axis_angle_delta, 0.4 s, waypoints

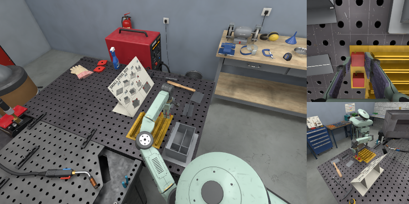R 663 -425 37, 0 0 -100, -34 94 0, 36. Base. Camera 157 178 1001, 50 -47 -72, -73 -68 -7

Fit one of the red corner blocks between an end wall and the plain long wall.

position: 0.0 0.0 0.1; gripper: 0.0
base: 0.0 0.0 0.0
